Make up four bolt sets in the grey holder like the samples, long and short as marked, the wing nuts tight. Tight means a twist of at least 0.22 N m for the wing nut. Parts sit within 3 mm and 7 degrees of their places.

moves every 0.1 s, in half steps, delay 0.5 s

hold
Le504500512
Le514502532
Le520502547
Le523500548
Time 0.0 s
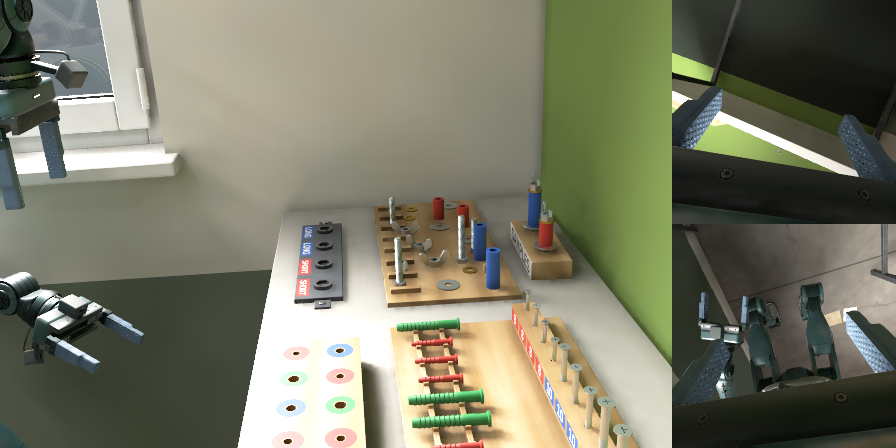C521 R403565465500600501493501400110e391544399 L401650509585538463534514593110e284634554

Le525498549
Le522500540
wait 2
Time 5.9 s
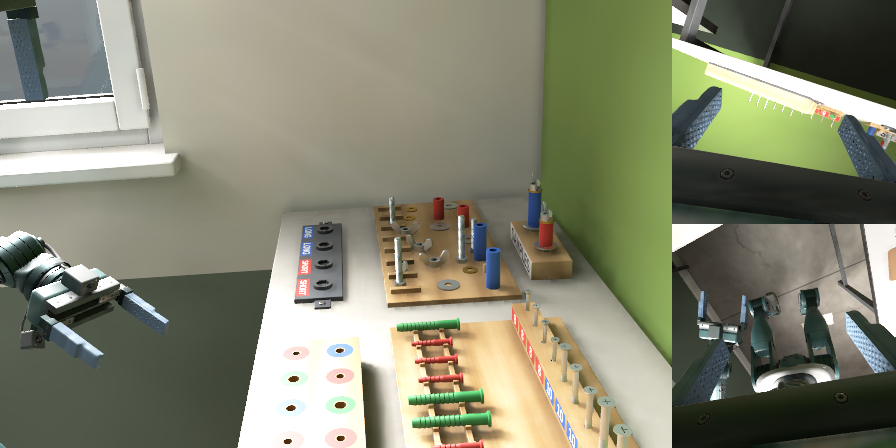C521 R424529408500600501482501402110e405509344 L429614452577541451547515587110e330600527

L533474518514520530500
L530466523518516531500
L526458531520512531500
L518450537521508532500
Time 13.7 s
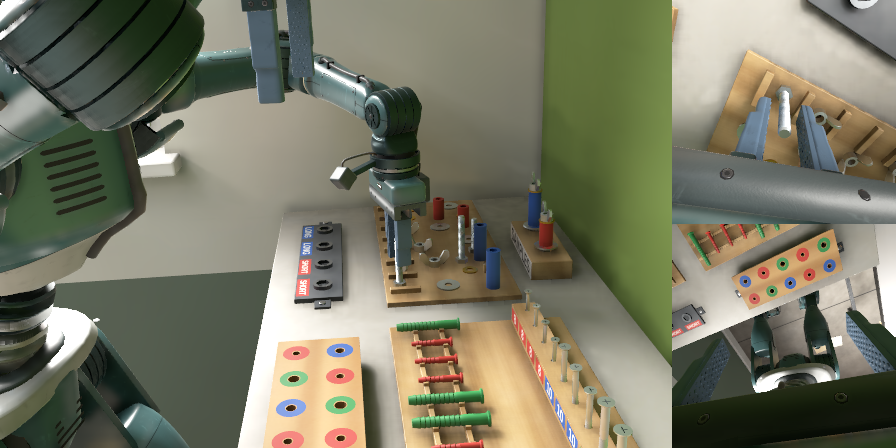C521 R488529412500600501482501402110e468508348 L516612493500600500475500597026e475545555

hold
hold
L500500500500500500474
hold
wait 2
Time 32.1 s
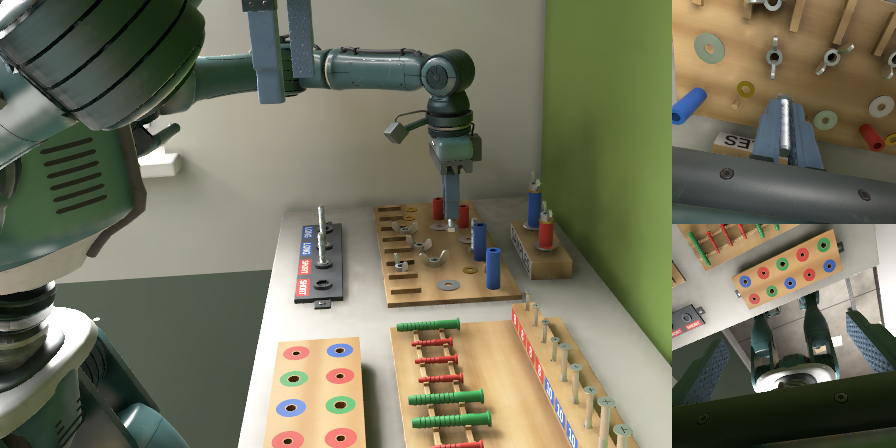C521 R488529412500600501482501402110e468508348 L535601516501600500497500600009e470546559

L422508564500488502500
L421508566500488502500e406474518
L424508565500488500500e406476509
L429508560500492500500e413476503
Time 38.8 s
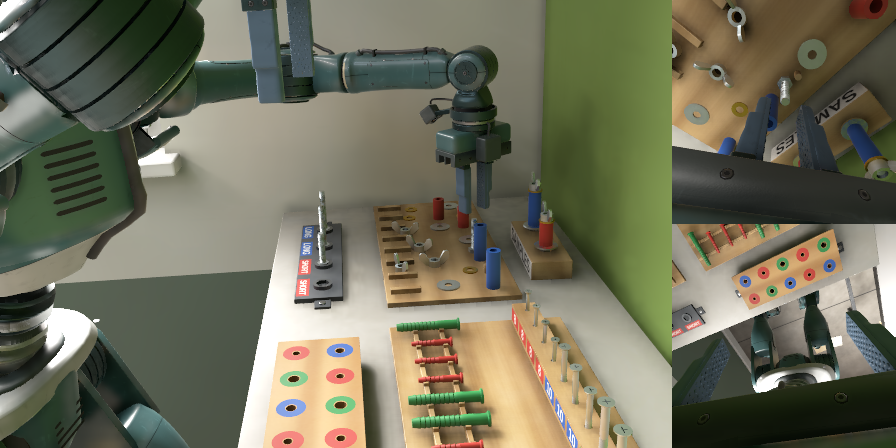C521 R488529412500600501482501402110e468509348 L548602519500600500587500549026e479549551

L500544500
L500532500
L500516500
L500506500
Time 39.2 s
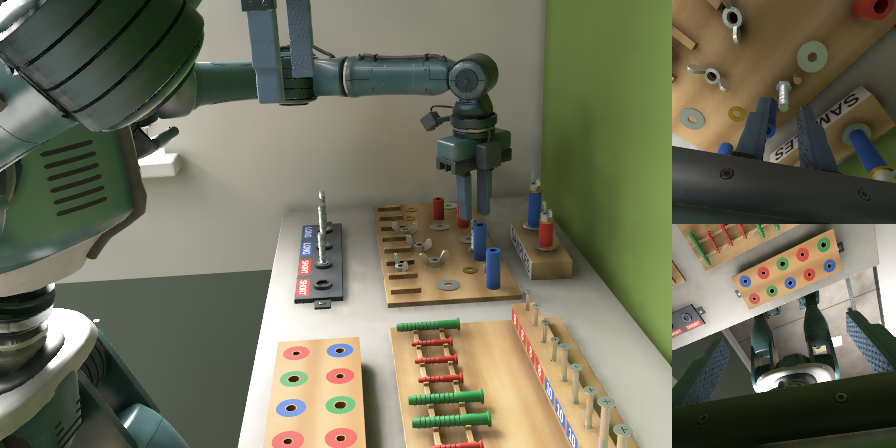C521 R488529412500600501482501402110e468509348 L548608520500600500587500549026e479550550

hold
hold
L500498500500500500474
hold
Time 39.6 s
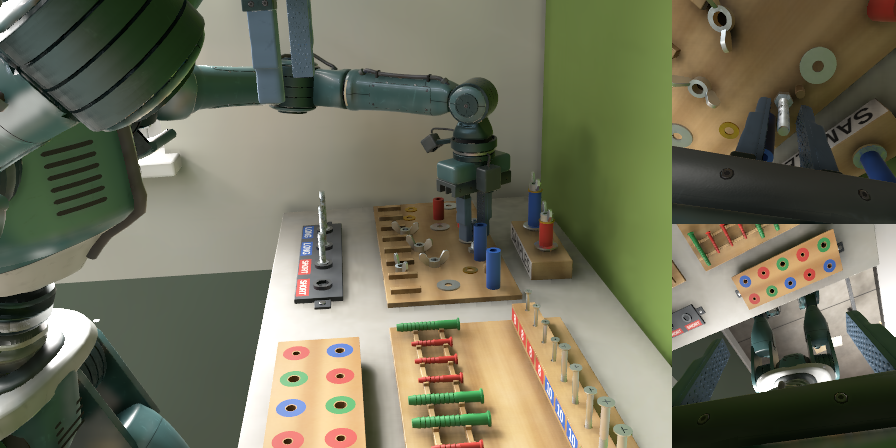C521 R488529412500600501482501402110e468509348 L548615520500600500587500549026e479553550

hold
L500500500
hold
hold
hold
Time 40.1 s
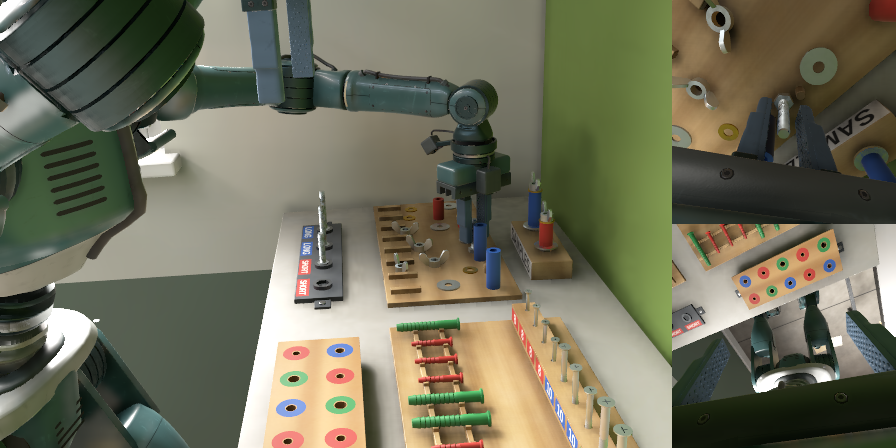C521 R488529412500600501482501402110e468509348 L548615520500600500587500549015e479553550

hold
L498486500
L491470496500498500500
L470462489500486500500
L445464481500472500500
L422474472500454500500
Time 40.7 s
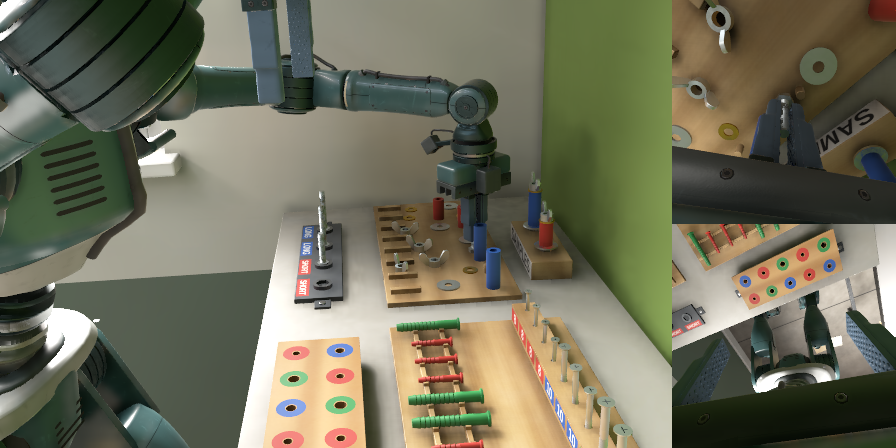C521 R488529412500600501482501402110e468509348 L548615520500600500587500549008e479553550

L407486467500440502500
L401494465500430502500
L402498463498424502500
L400500463498420500500
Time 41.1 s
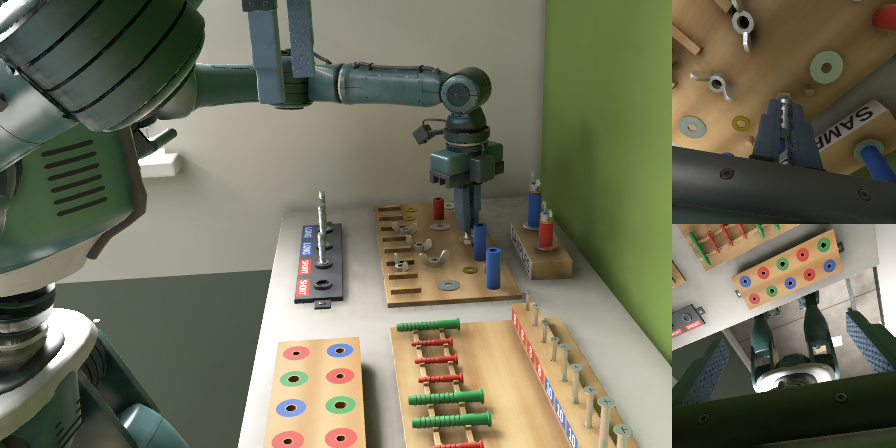C521 R488529412500600501482501402110e468509348 L542608517501600500581499558008e475551554

L400502463500418502500
L400502463500422502500
L404504464498428502500
L413508468498440500500e477490511
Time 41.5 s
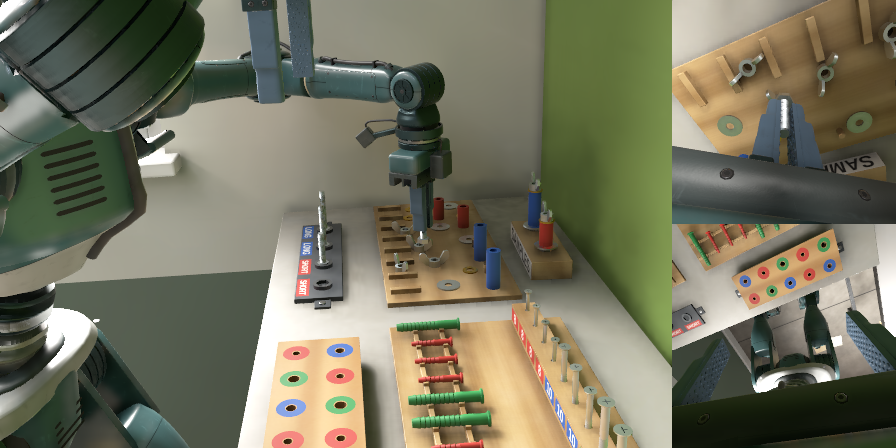C521 R488529412500600501482501402110e468509348 L521605510501600500545499590008e466549561

L428512473500454502500e488490508
L453516483500470502500e493500503
L476518490500484500500e498504502
L489512495
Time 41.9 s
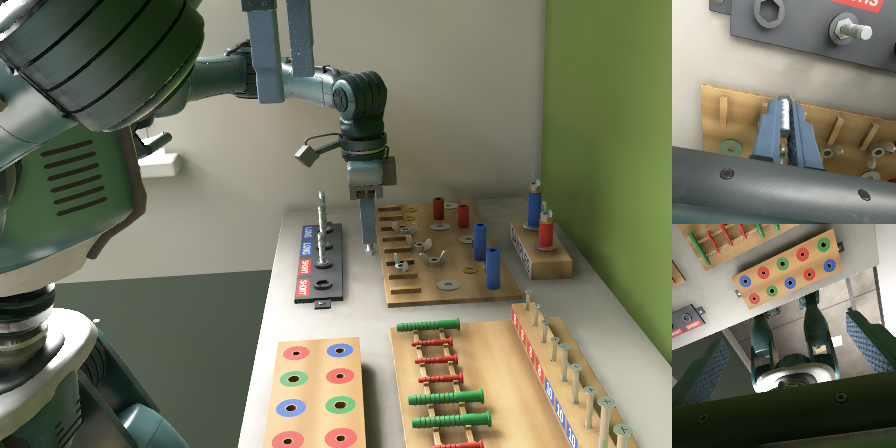C521 R488529412500600501482501402110e468509348 L500606502501600500490500599008e459547565

hold
hold
hold
L498502500
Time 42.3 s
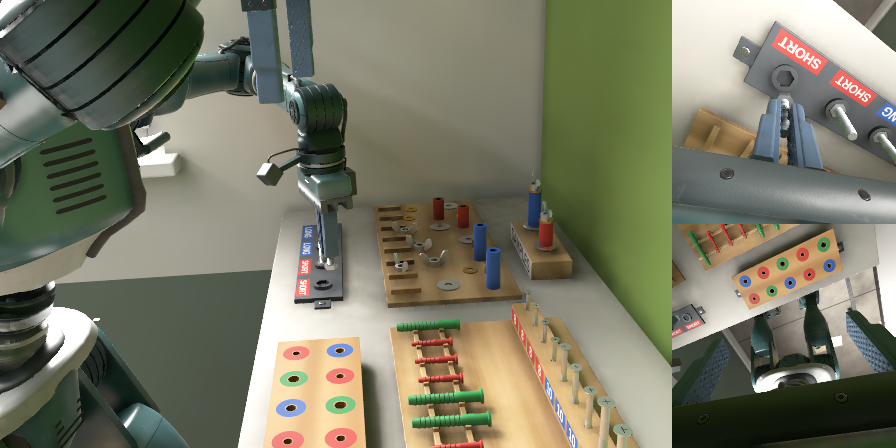C521 R488529412500600501482501402110e468508348 L489609498500600500466500594008e457547566

L495504497
L493506496
L493508494
L495508495500502500500
L495508497
L496510499
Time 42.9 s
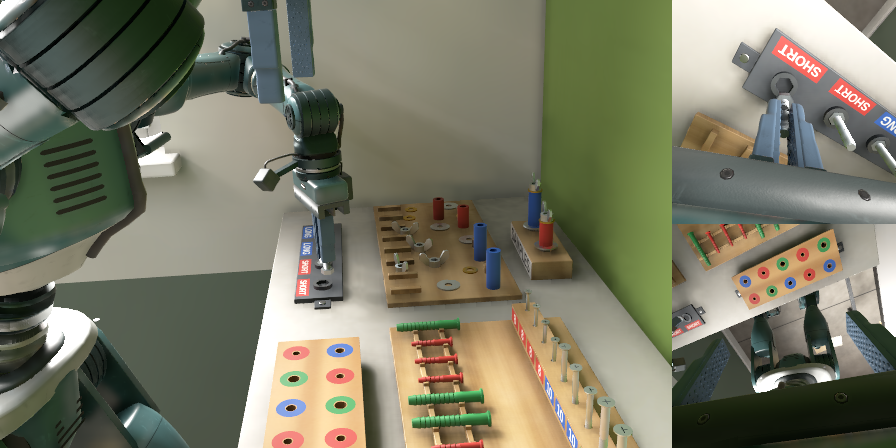C521 R488529412500600501482501402110e468508348 L489610498500600500466500594008e457547565

L498512500
L500512500
L500510500
L500510500
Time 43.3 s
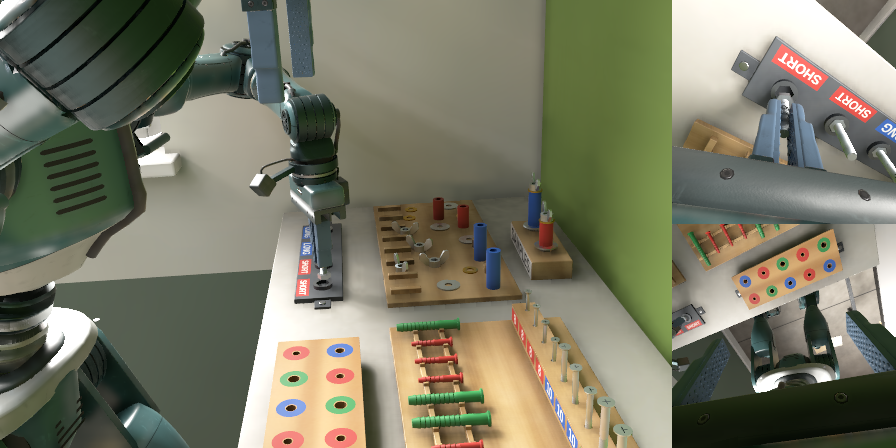C521 R488529412500600501482501402110e468508348 L487611497500600500466500594008e458548565

L500512500
L500510500
L500500500
hold
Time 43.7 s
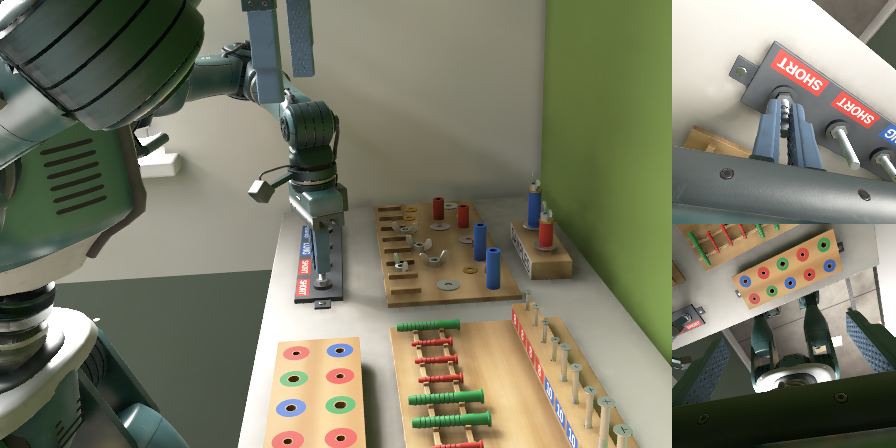C521 R488529412500600501482501402110e468508348 L487614497500600500466500594008e458548565

hold
hold
hold
hold
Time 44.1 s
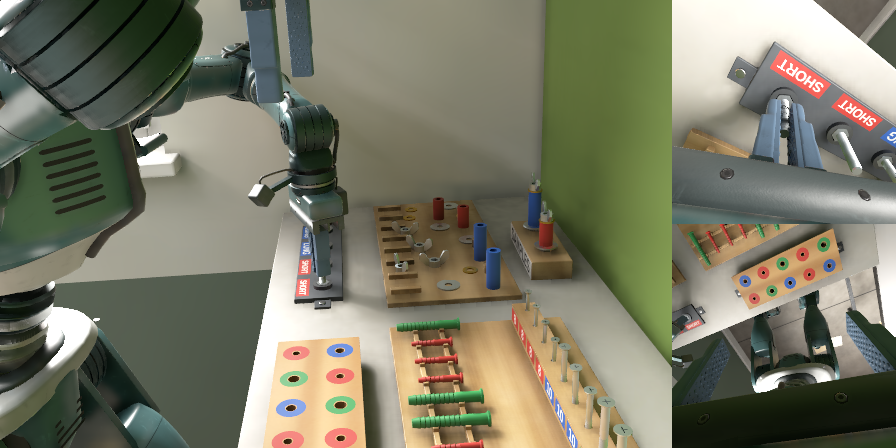C521 R487529412501600501482501402110e468508348 L487614497500600500466500594008e458548565

L500500500500500500538
hold
hold
hold
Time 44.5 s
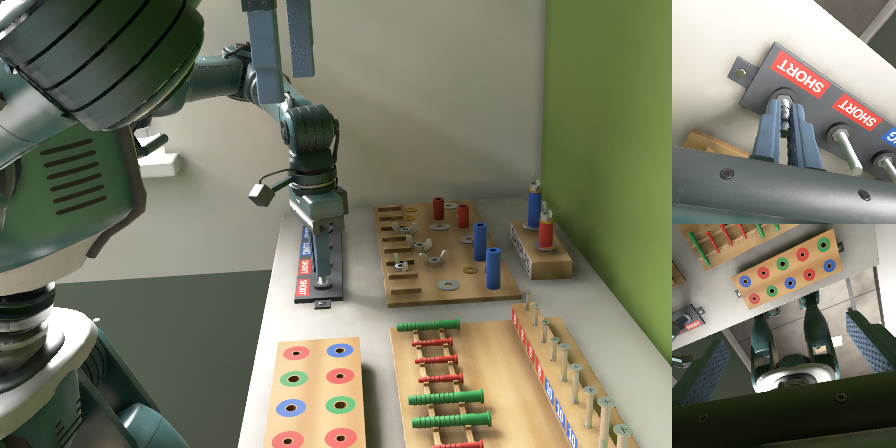C521 R488529412500600501482501402110e468508348 L487614497500600500466500594008e458548565

hold
hold
hold
hold
L500492500
